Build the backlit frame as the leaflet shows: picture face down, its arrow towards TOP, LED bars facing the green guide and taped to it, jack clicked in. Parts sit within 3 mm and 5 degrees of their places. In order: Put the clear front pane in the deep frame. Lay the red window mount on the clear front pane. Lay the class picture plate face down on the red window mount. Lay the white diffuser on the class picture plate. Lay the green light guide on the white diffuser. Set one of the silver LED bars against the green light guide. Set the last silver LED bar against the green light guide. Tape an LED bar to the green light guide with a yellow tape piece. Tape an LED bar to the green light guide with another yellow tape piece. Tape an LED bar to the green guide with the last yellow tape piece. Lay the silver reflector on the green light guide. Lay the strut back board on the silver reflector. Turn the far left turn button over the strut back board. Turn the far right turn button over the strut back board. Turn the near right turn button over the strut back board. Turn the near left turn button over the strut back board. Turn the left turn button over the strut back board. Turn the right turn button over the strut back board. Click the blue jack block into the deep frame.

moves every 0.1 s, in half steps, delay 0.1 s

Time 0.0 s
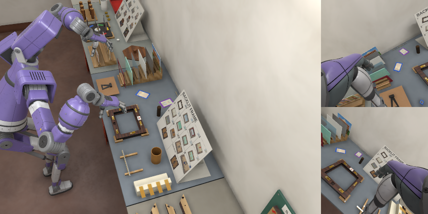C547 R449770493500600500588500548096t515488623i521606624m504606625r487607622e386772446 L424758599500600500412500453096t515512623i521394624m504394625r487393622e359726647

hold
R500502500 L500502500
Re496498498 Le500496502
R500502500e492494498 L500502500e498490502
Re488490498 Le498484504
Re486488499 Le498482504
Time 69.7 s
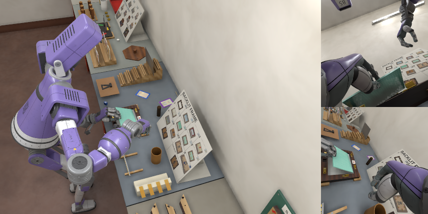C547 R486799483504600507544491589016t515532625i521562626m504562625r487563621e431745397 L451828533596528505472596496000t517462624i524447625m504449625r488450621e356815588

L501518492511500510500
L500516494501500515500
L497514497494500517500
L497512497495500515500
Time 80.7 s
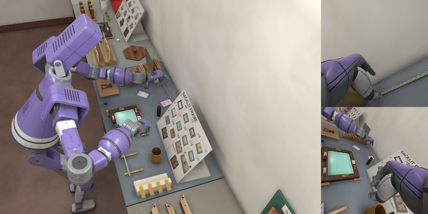C547 R486799483504600507544491589016t515532625i521562626m504562625r487563621e431745397 L520833622548583527428556459048t516494625i515404627m506457575r490460566e403800603

Lt499511498
hold
hold
L501502496499502504500t500498501i500503501
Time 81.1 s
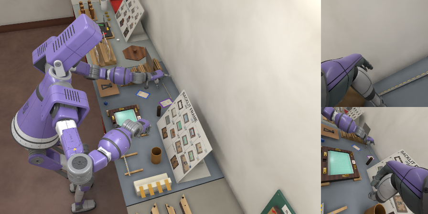C547 R486799483504600507544491589016t515532625i521562626m504562625r487563621e431745397 L520833622548583527428556459071t515512623i515395624m506457575r490460566e403800603

L504502493495504509500t500492501i500508501
L506502494494504511500t500489501i500512501
L504502493496504511500t500487501i500510500
L504502493496504511500i500506498
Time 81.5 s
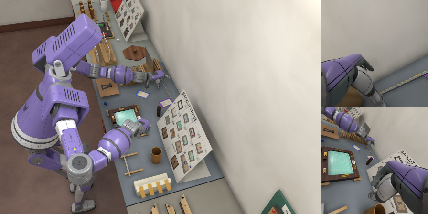C547 R486799483504600507544491589016t515532625i521562626m504562625r487563621e431745397 L520834621544587524424550459057t515504624i515407627m506457575r490460566e406797604

L504500493495504509500i500507490
L504502493495504509500t500499497i500512482
L505504491494504511500t500495493i500511484
L505504491494504511500t500490485i501510491
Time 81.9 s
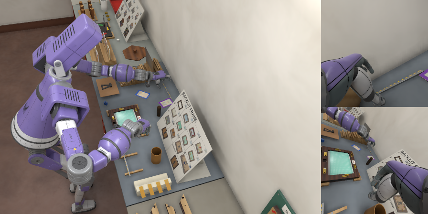C547 R486799483504600507544491589016t515532625i521562626m504562625r487563621e431745397 L521834619538590519419543460042t515496624i515421612m506457575r490460566e408795605

L505502491494504511500t501490484i502510498
L504504493496504511500t501490488i502512500
L504504493496504511500t501490495i501507500
L504504495494502511500t501489498i500505500
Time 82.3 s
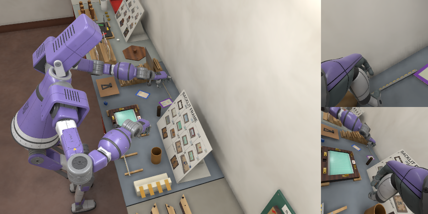C547 R486799483504600507544491589016t515532625i521562626m504562625r487563621e431745397 L522835617531594515414534461022t516482607i518433608m506457575r490460566e411792605

L504502495494502511500t501490500i500503500
L503502497496502511500t501493500
L505502497496504511500t500498500i500501500e518480504
L504504495494504511500t500502499i501503499m500500498r500500498
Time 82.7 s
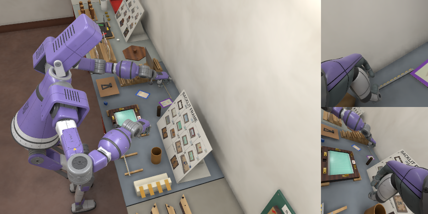C547 R486799483504600507544491589016t515532625i521562626m504562625r487563621e431746397 L522836616523597511411526462009t517471607i518437608m507457575r490460566e415789606

L504502495494502511500t500502500i500501500m500499500r501500500
L504504493494502511500t500499500r500500501
L506504496496502511500t500497499i500502499m500500499r500500499
L504506495496502511500t500498500i500499500m499500500r499500500
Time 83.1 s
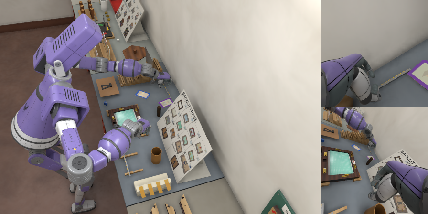C547 R486799482504600507544491589016t515532625i521562626m504562625r487563621e431746397 L523837615515599507409517463010t517472607i518438608m507456574r490460566e419786604

L504502493494502511500t500499500i500501500
L504504495494502511500t500498501i500499501m500500501r500500501
L506502496496502511500i500499500
L506504496496502511500t500499500
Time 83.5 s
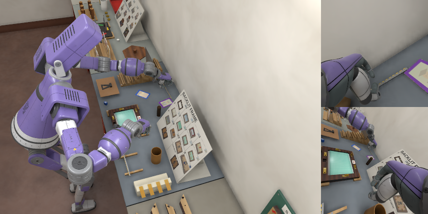C547 R486799483504600507544491589016t515532625i521562626m504562625r487563621e431746397 L524838613507600503407507463007t517469607i518438608m506456574r490460566e424783602

L505502497496502511500
L503504497496502511500
L503502497495502509500
L501502496496502505500
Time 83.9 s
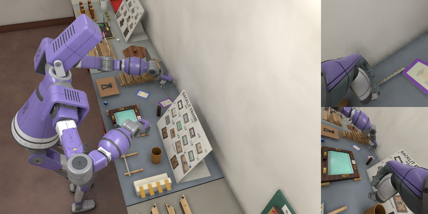C547 R486799483504600507544491589016t515532625i521562626m504562625r487563621e431746397 L524839612498600500406498465007t517469607i518437608m506456574r490460566e429779598

hold
hold
hold
L499516502502500501500
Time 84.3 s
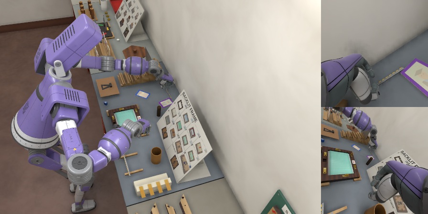C547 R486799483504600507544491589016t515532625i521562626m504562625r487563621e431746397 L524839612497600499406497466007t517469607i518437608m506456574r490460566e429779598

L501530503
L502532501
L500526500
L500516500
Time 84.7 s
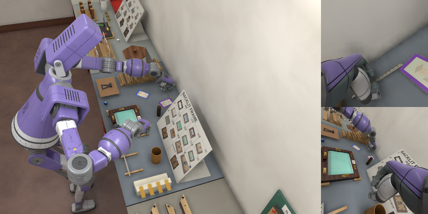C547 R486799482504600507544491589016t515532625i521562626m504562625r487563621e431746397 L524845612497600499406497466007t517469607i518437608m506456574r490460566e431779594

hold
hold
Lt500497500i500502501
L498502499499500502500t500495500i500504501
hold
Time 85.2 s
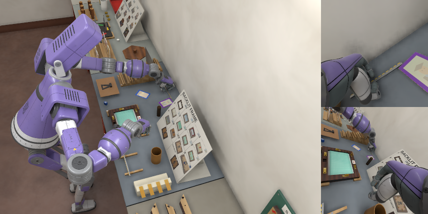C547 R486799483504600507544491589016t515532625i521562626m504562625r487563621e431746397 L525846612497600499406497466005t517467607i518438607m506456574r490460566e431779594

Li500505500
Li500505500
Lt500499500
Lt500498500i500504501
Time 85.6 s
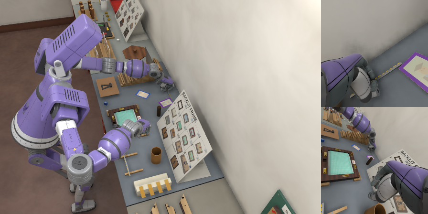C547 R486799482504600507544491589016t515532625i521562626m504562625r487563621e431746397 L524846612496600499406496466000t517464607i519444607m506456574r490460566e432779594

Lt500497500i500504500
Lt500500499i500501499
Lt501499498i501502498m500500497r500500497
Lt501497498i501504498
L500500500m500500497r500500497
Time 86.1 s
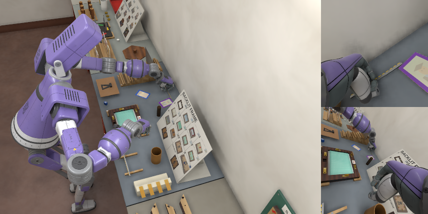C547 R486799482504600507544491589016t515532625i521562626m504562625r487563621e431746397 L524846612496600499406496466000t518464606i519445607m506456573r490460564e432779594

L500496500t500497499m500500497r500500497
L500488500m500500497
L500478500m500500497r500499498
L500460500
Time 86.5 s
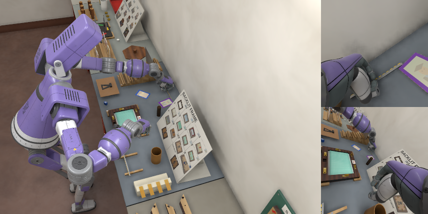C547 R486799483504600507544491589016t515532625i521562626m504562625r487563621e431746397 L524844612496600499406496466000t518464607i519446608m507456569r490460561e431779595

L496448499
L474456478
L448476455e438532551
L429486440498502499500
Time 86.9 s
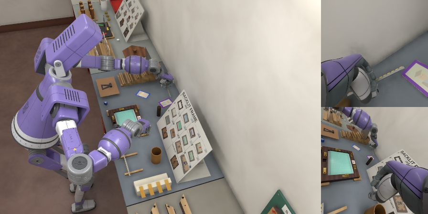C547 R486799482504600508544491589016t515532625i521562626m504562625r487563621e431746397 L520835609496600499406496466000t517464607i519446608m507456568r490459560e422782604

L423486434
L421486429499502502500
L419482426
L420480424499502502500
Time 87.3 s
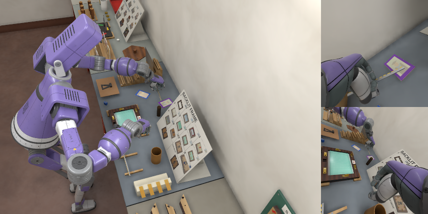C547 R486799483504600508544491589016t515532625i521562626m504562625r487563621e431746397 L504831594497600499406497467000t517464607i519446608m507456568r490459560e409789611

L425478424497502501500e468512512
L426478420
L430482415499502502500
L434492414
